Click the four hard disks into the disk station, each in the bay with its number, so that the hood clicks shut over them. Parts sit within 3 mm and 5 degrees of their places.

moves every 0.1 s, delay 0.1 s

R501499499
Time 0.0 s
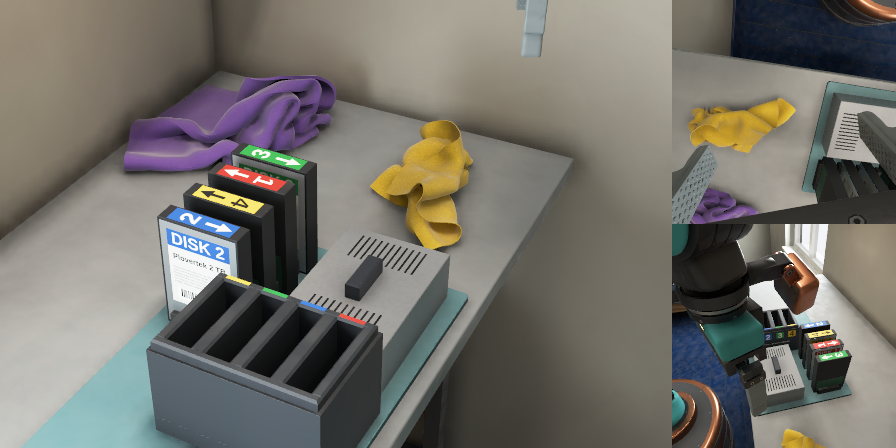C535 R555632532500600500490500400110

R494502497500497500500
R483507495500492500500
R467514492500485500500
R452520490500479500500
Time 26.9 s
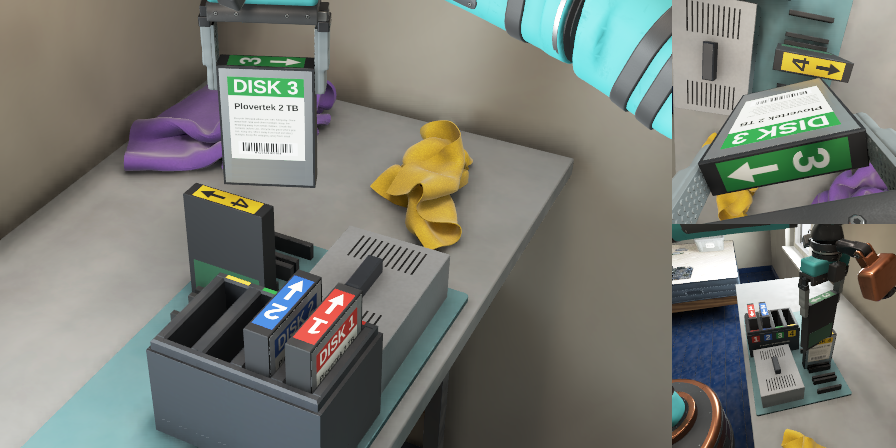C535 R484639509500600501400500501101

R496504423500452500500
R495507422500452500500
R495510424499454500500
R495511428499456500500
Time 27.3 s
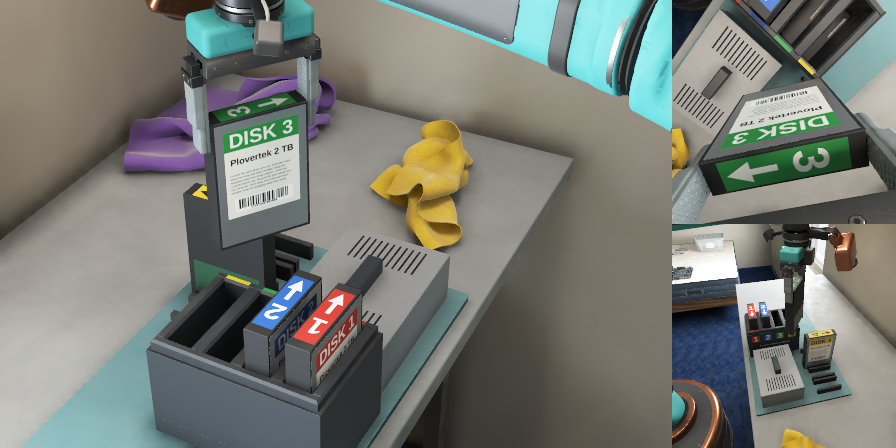C535 R482639484500600501415501447101

R496511441499464500500
R498509455499473501500
R499505474499485501500
R500502488
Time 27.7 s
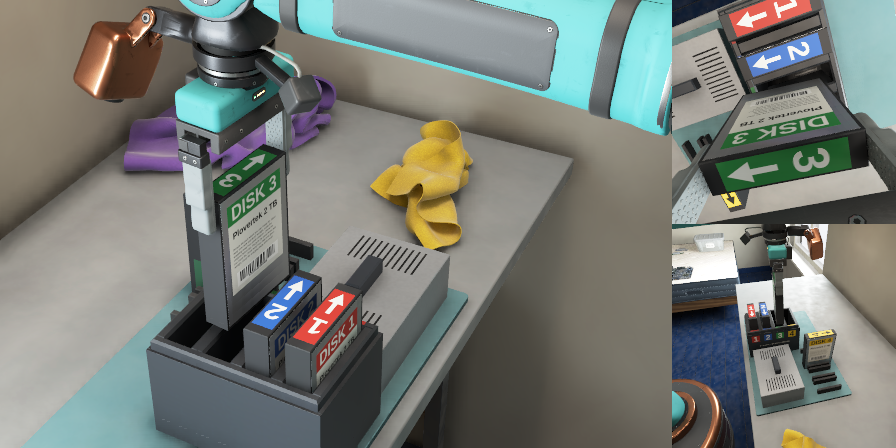C535 R480643463500600500448500415101

R500499496500498500500
hold
hold
hold
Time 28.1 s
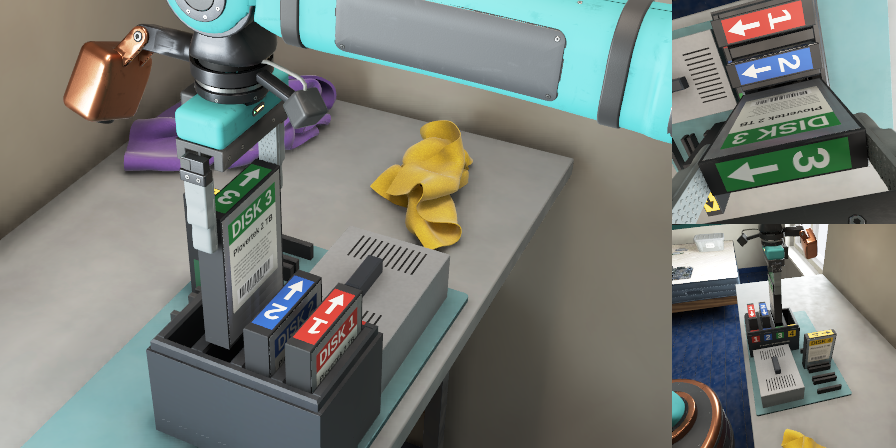C535 R480644460500600500453500412101

R501501499
R501505499
R501510499
R501513500
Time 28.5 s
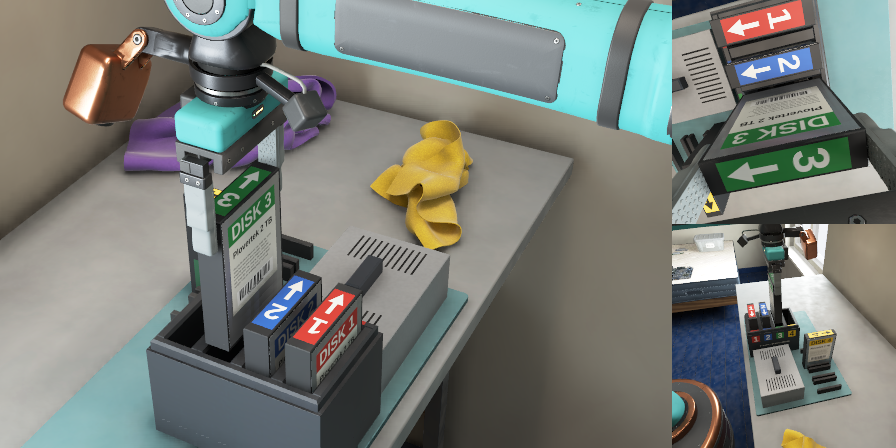C535 R480645460500600500453500412101

R501517500500500501500
R501523500
R501531499
R501538499
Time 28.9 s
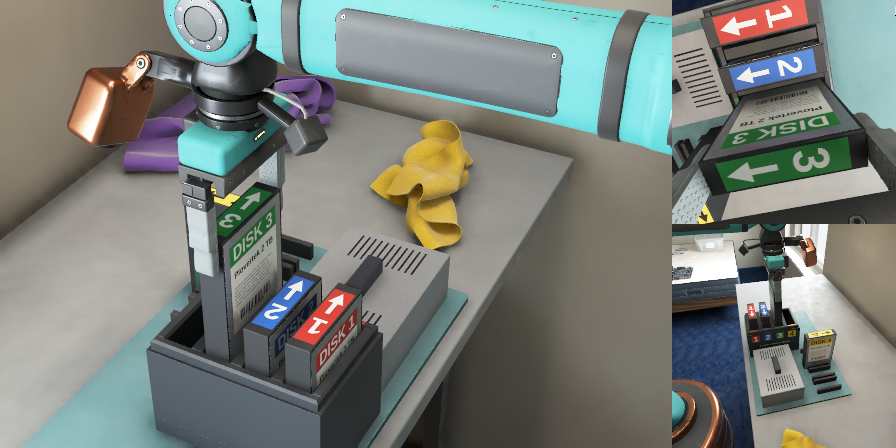C535 R480652460499600500453500412101

R501540499
R501538499
R501531499
R501524499
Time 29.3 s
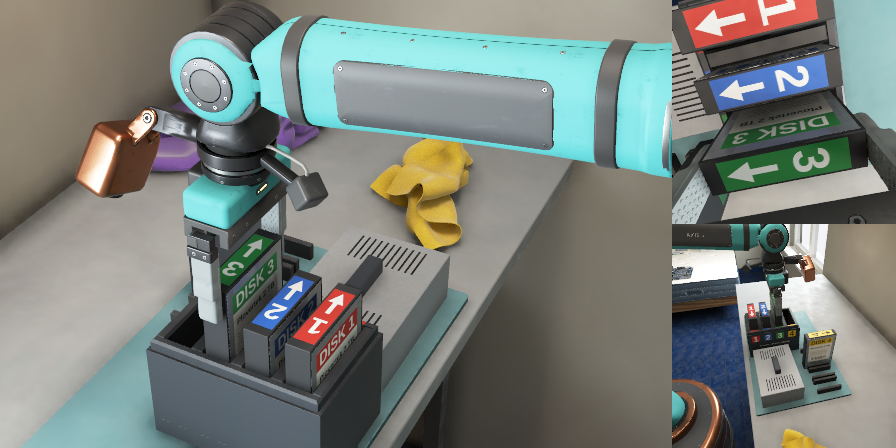C535 R480666460499600500453499412101

R501518499
R501515499
R501511499
R501512499
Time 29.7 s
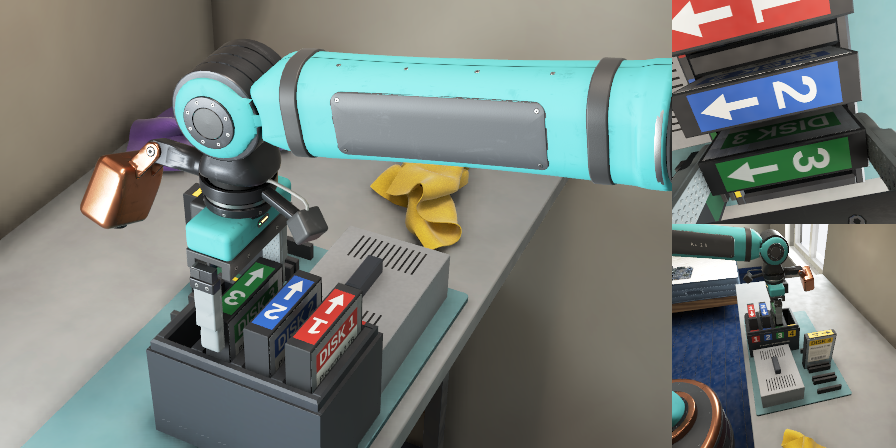C535 R480673460499600500453500412101

hold
R501511499
R501503499
R501496499
R501494499
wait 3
R501495499500500500510
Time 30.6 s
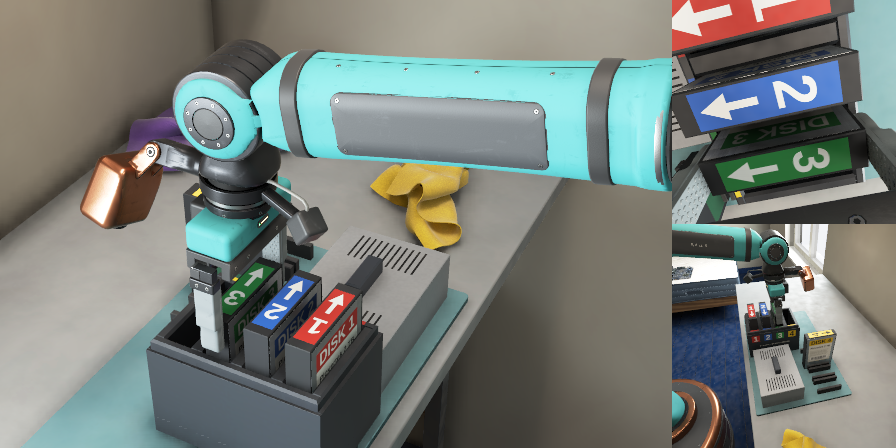C535 R480673460499600500453500412101

hold
hold
hold
R501492499
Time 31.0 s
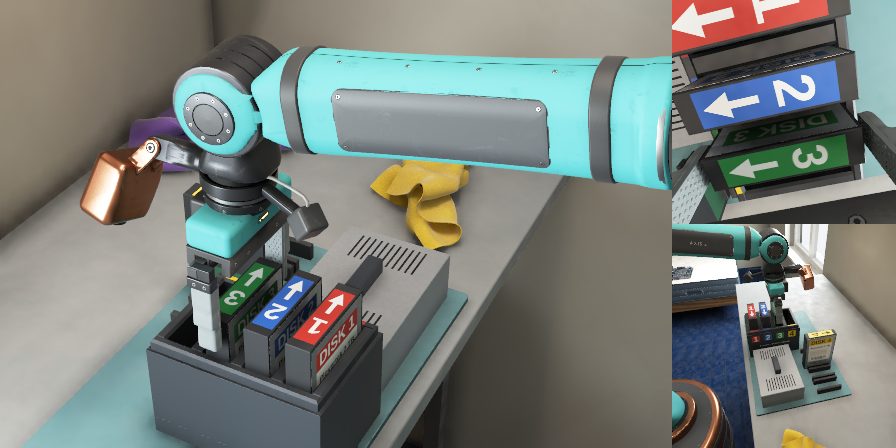C535 R480672460499600500453500412110

R501477499
R501468502500498500500
R500468506499494500500
R498478517499484500500
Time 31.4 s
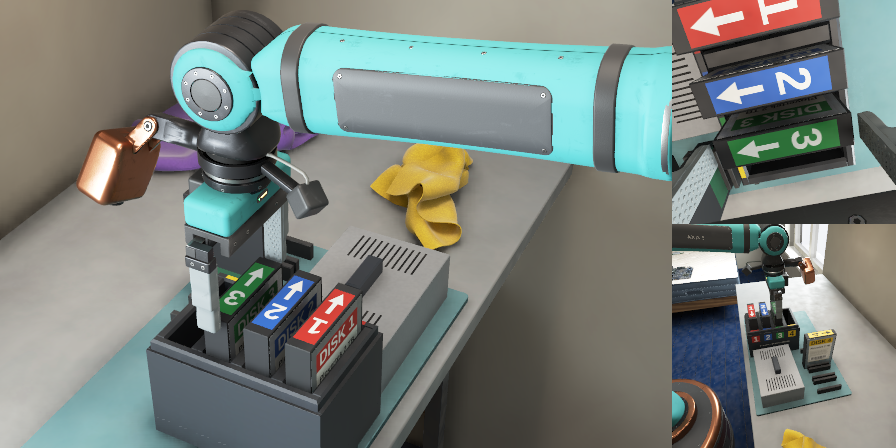C535 R480665460499600500454500411110

R495489530499471500500
R494497543499459500500
R492501553499450499500
R492504558500445500500
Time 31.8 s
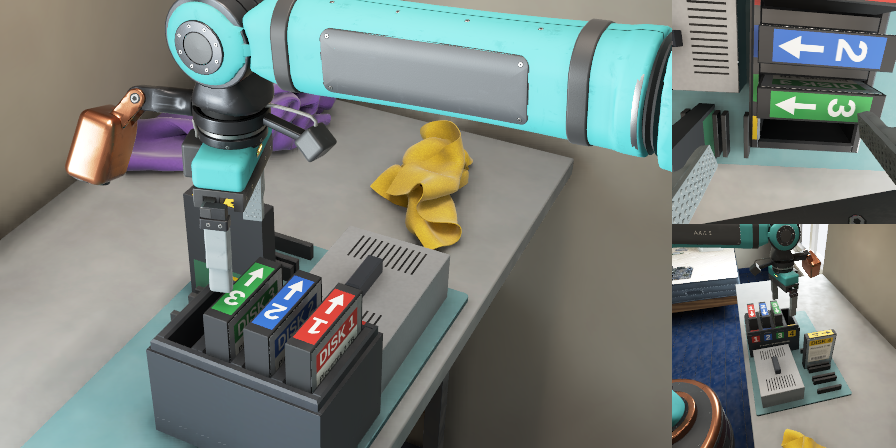C535 R478661471499600498488498401110

R491505560500442500500
R492507559501442500500
R492509558501443500500
R493510553501448501500
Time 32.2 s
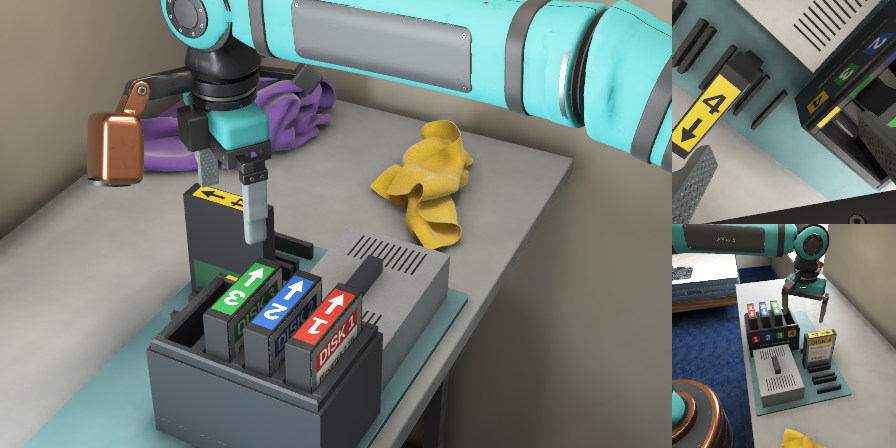C535 R475663492501600498554498416110

R494508543501458501500
R496505529502470501500
R498502515502484500500
R500500505501493500500
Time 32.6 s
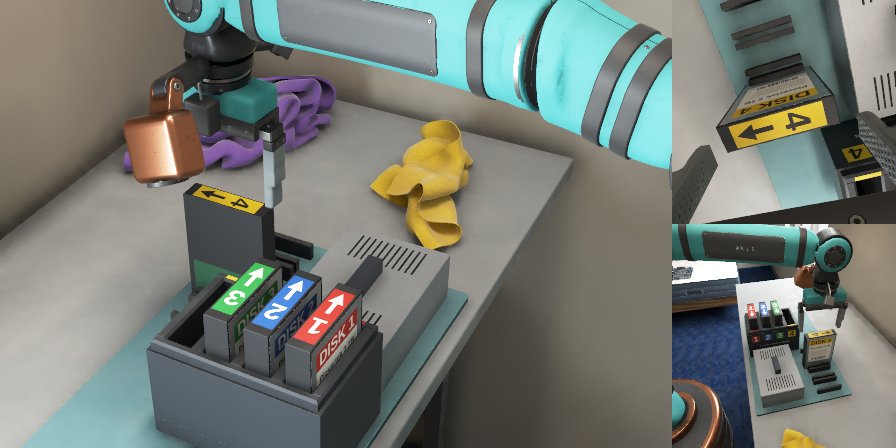C535 R473667506500600499587500451110

hold
hold
hold
R500508499
R500518499500501500500
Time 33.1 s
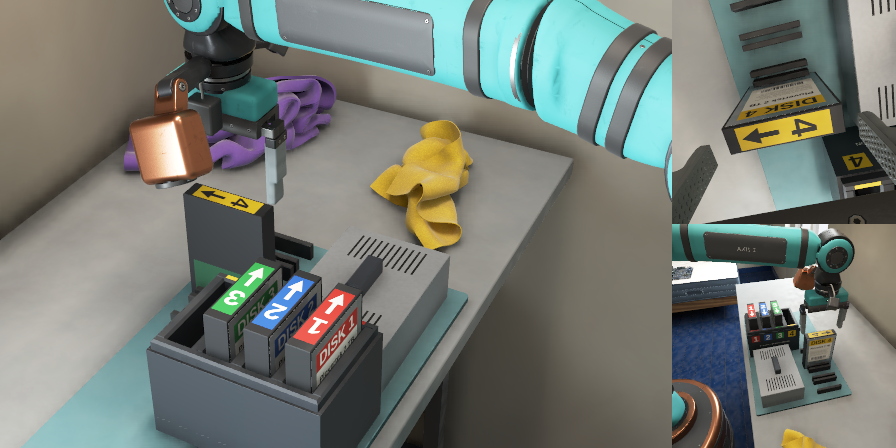C535 R472667507500600500589500454110

R500526499
R501527498
R501522498
R501516498
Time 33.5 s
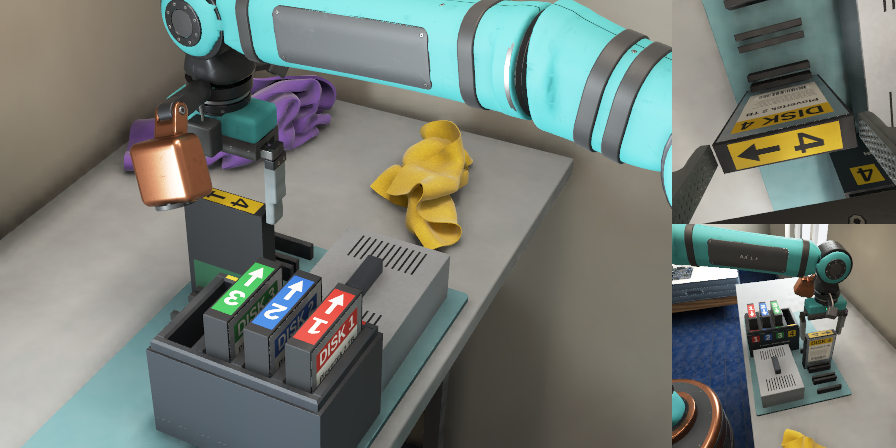C535 R472674507500600500588500453110

R501508499
R501503499500500500460
R501500499500500500460
R501499499500500500460
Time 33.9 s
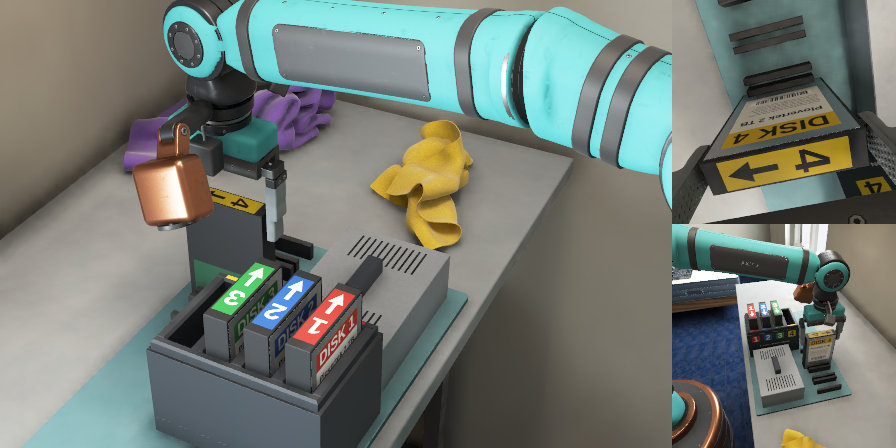C535 R472679507500600500588500453110

R501499499501500500490
R501497499500500500490
R501485500500500500490
R501469500
R501449499
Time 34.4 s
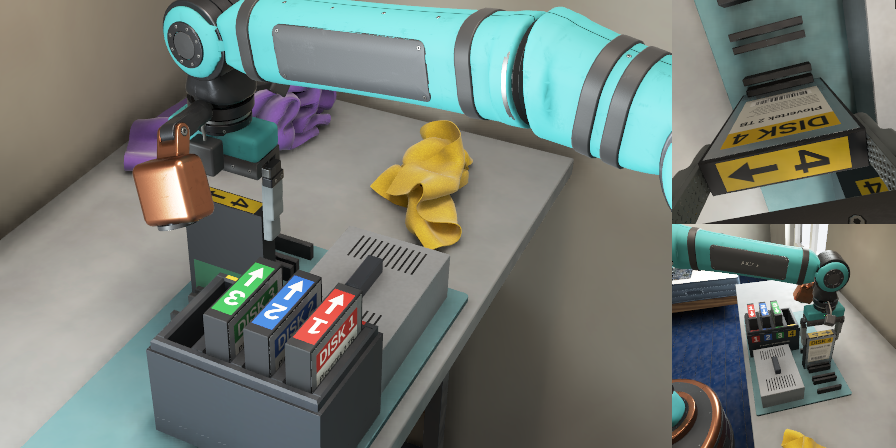C535 R472678507500600500588499453101

R501436497501501501500
R501436493501507500500
R500443486501515500500
R500454474500529500500
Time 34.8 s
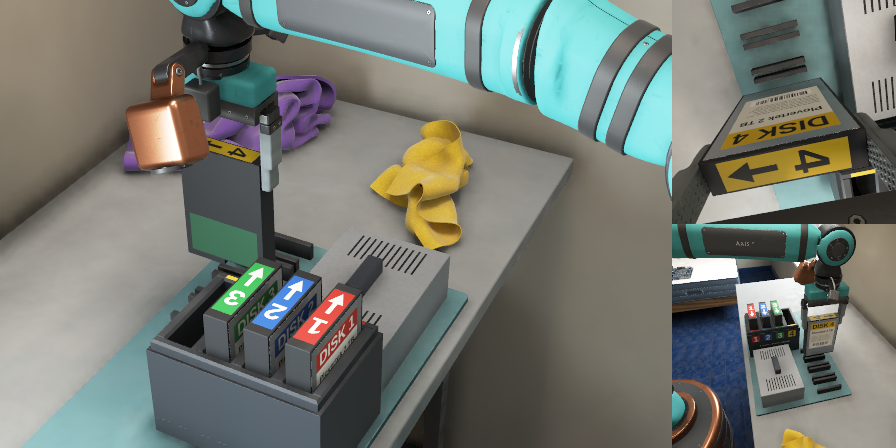C535 R472660506500600500587500451101

R500462462500541500500
R500471453500550501500
R499479448501554501500
R498487446500556501500
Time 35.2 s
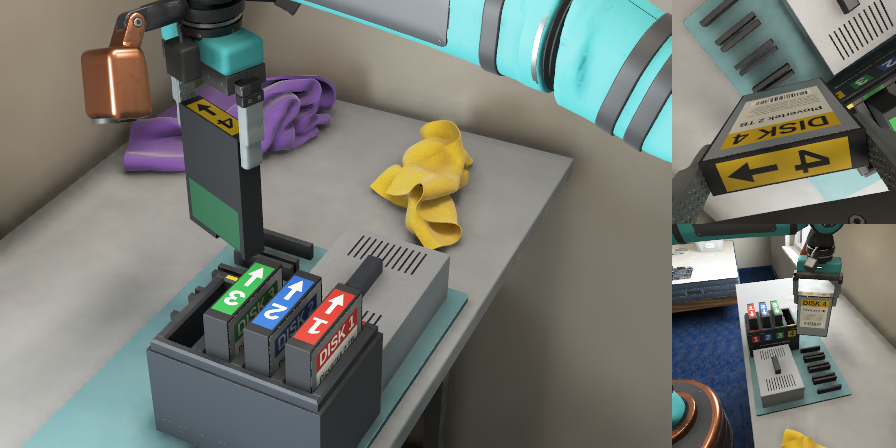C535 R472646495501600500558499419101

R498492445500556500500
R498497447500555500500
R498499450500551500500
R499499459500542501500
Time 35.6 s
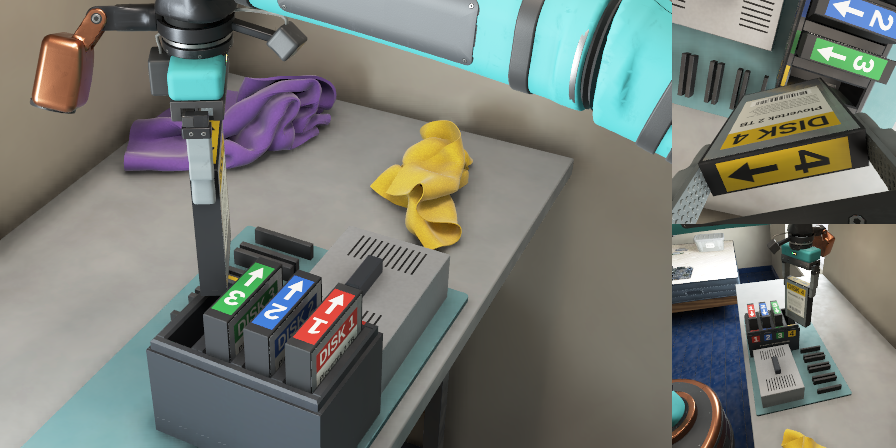C535 R471644477501600500495500400101

R500499469500531501500
R500498482500519500500
hold
hold
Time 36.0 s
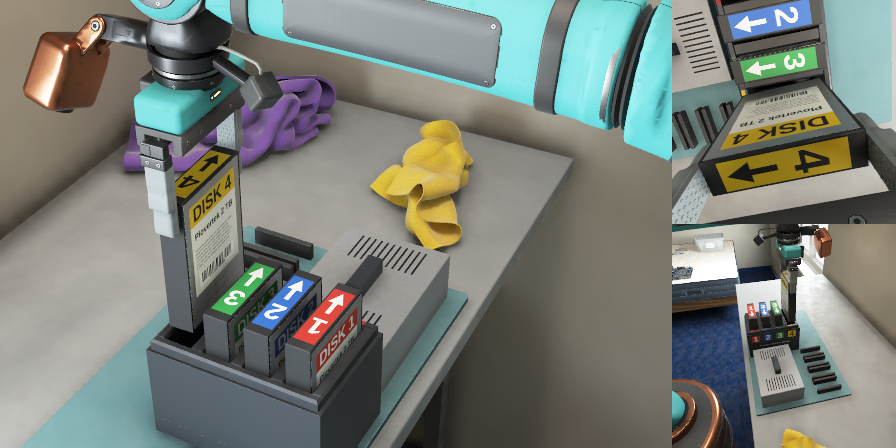C535 R471644465500600500455500411101

hold
hold
R502500499501500501500
R502504498
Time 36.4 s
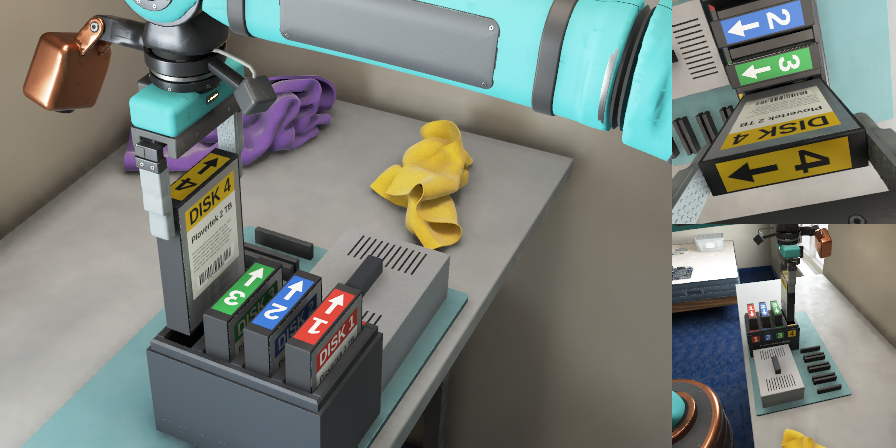C535 R470645465500600500452500412101

R502508498
R501512498
R501518499
R501524499
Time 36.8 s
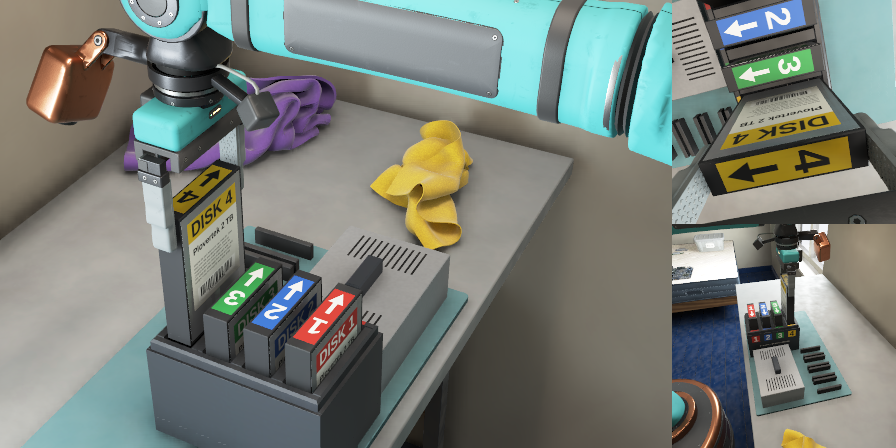C535 R470649465500600500452500412101

R501531499
R501537499
R501540499
R501538499
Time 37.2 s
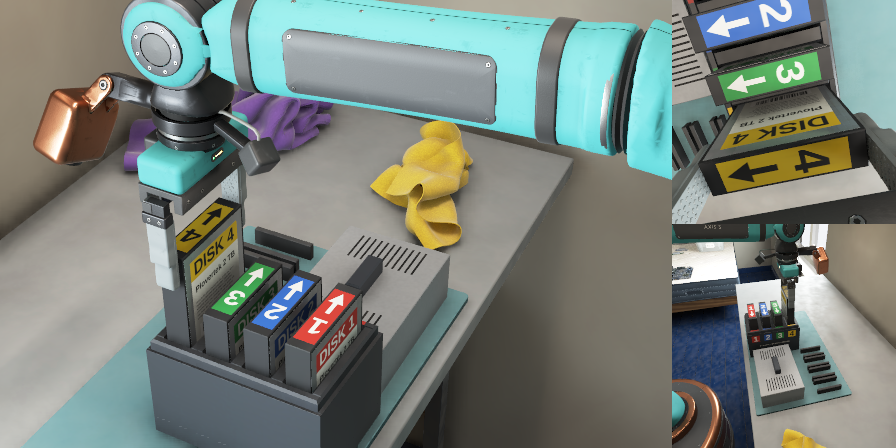C535 R470660465500600500452500412101

R501531499
R501524499
R501518499
R501514499
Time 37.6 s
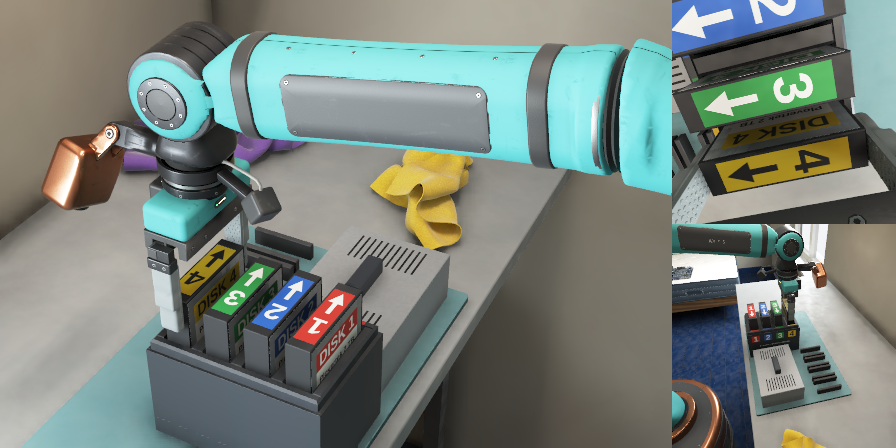C535 R470672465500600500452500412101

R501510499
R501512498
hold
R501510498500500500500
R501503498
R501495498
R501493498
hold
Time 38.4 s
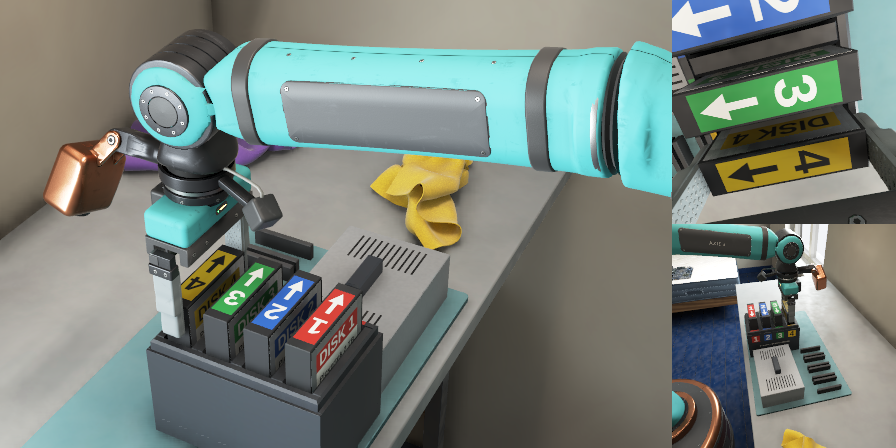C535 R470673465499600500452500412101

hold
hold
R502494498500500500510
hold
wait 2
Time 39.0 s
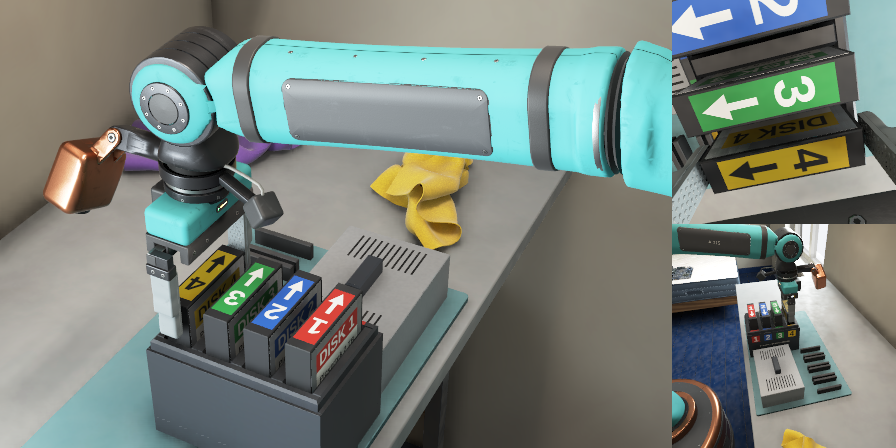C535 R471672465499600500453500412110

R500493500
R500479499
R501469500500501500500
R503467501500502501500
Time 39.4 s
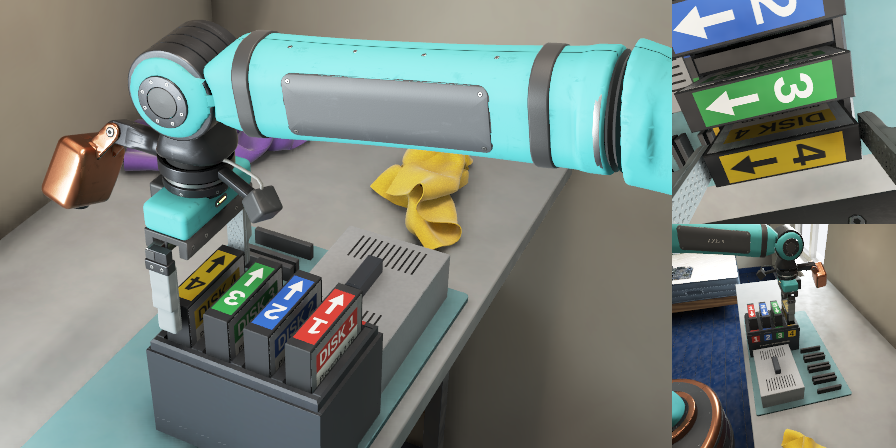C535 R470670465499600500452500412110

R508474505499507501500
R515484511498515502500
R525494520498526503500
R535499530497537504500
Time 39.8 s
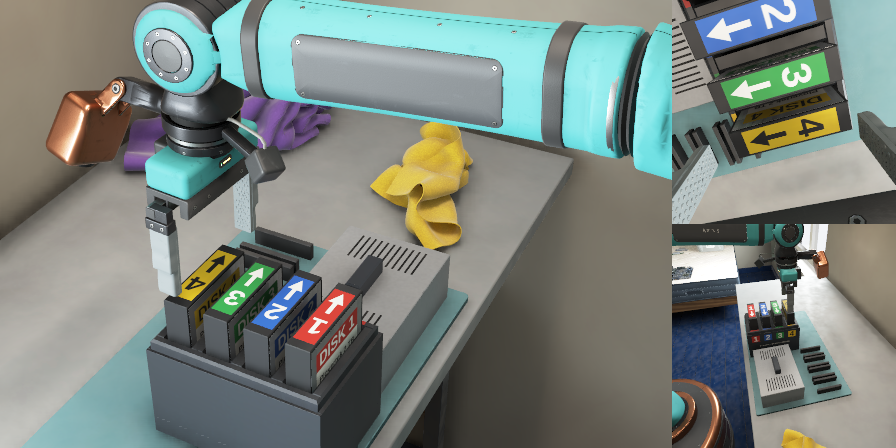C535 R472660466498600499446498416110

R543503536496546504500
R548507540496552504500
R550517540497555501460
R551527538499555498460
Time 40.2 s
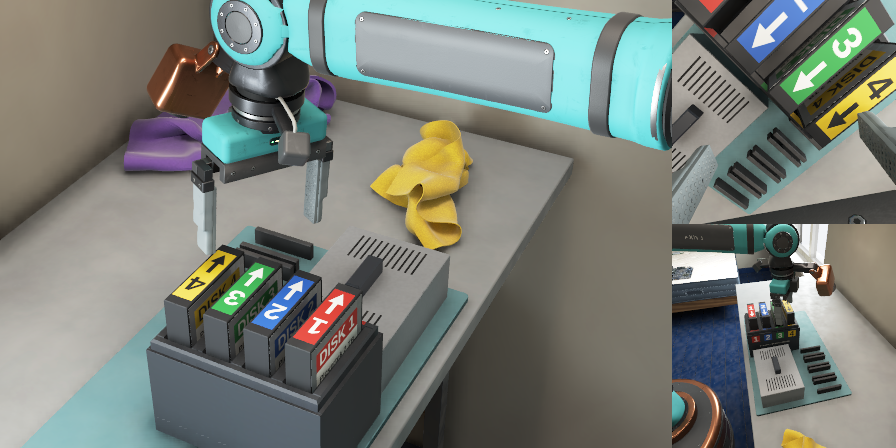C535 R486661478492600497412492453110

R549536534499553495460
R545541529500550493461
R539538523500542493500
R530530517501532494500
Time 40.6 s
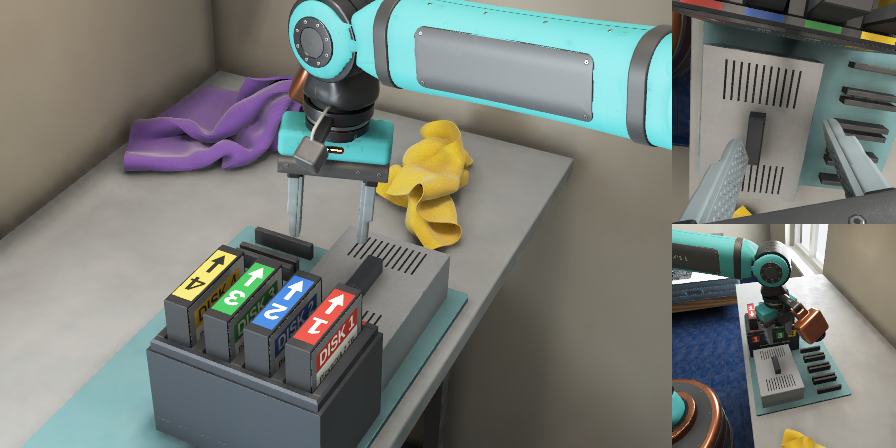C535 R502672490494600499401495516050

R520520510501521496500
R511510505
hold
hold
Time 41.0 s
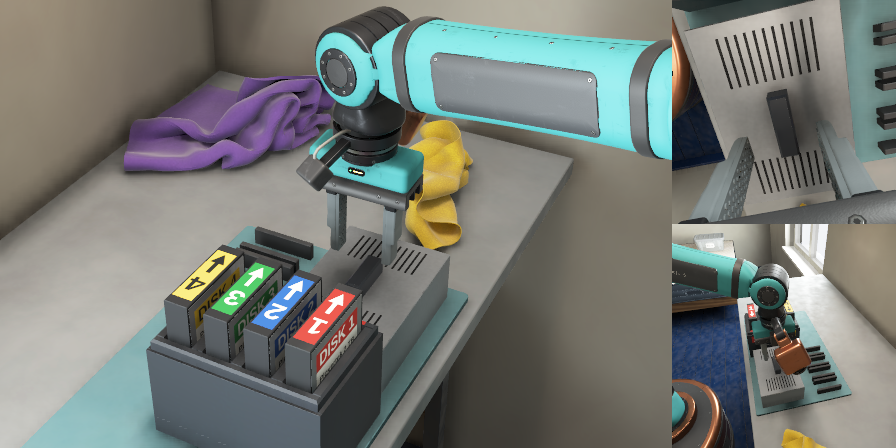C535 R510681495499600500411500545049

hold
hold
R500506499
R500514499
R500520499
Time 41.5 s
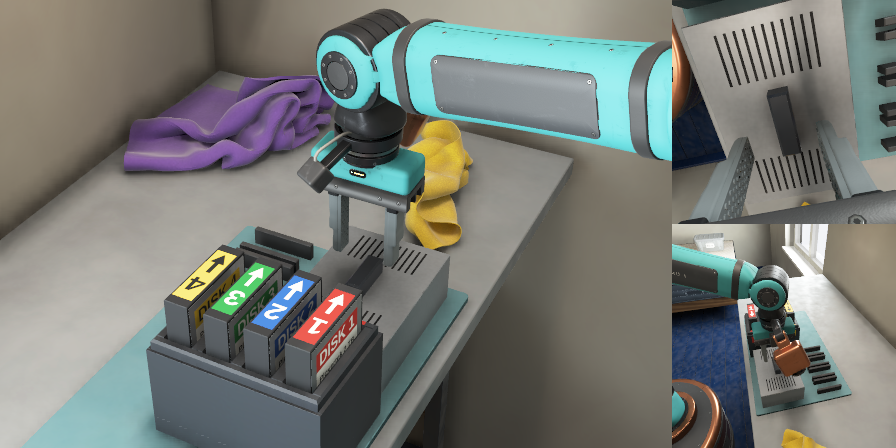C535 R510682495500600500411500545049

R500520499
R500517499
R501513499
R501508499500501500500
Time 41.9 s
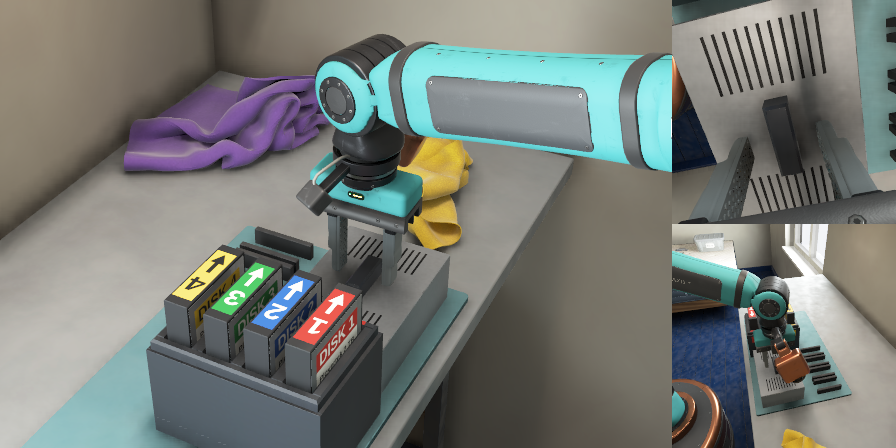C535 R510689495500600500411500545049

R501504499500501500460
R501501499500500500460
R501499499500500500463
hold
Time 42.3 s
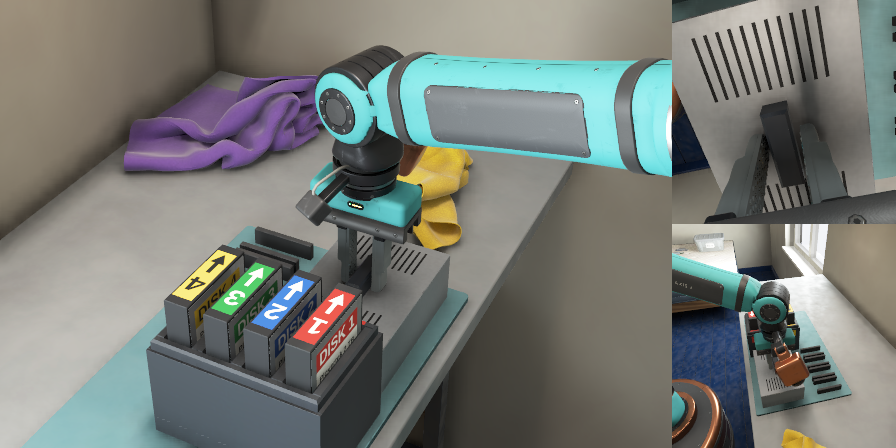C535 R510691495500600500411500546017

R501496499
R501482499
R501463499500499500500
R501442501500493500500
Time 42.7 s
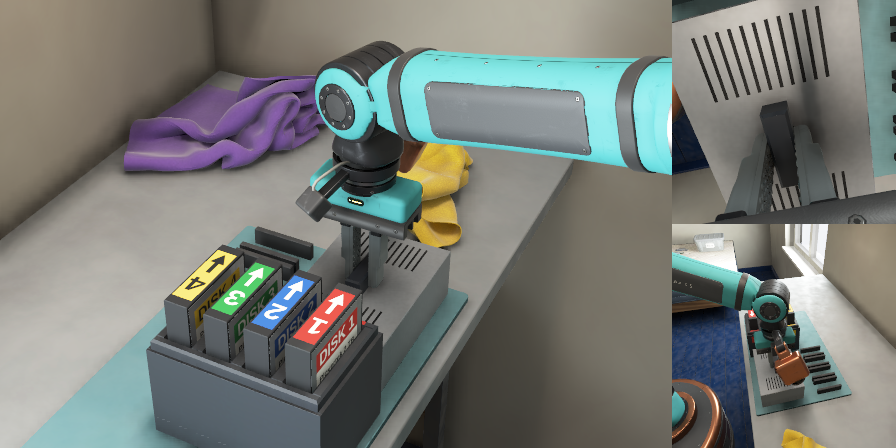C535 R510689495500600500411500546017

R500428502500486500500
R499420503500478500500
R497420501500471500500
R493428495500466500500
